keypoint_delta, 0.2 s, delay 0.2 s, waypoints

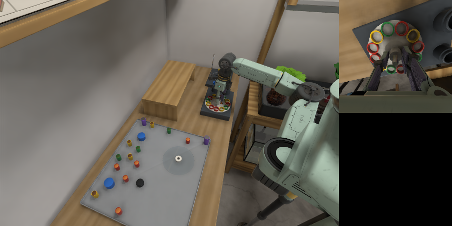R 272 687 787, -1 100 0, 60 0 80, 33. Base. Camera 762, -2 71 70, 100 3 0

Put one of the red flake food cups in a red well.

R500496500497500496503500504 B500500500
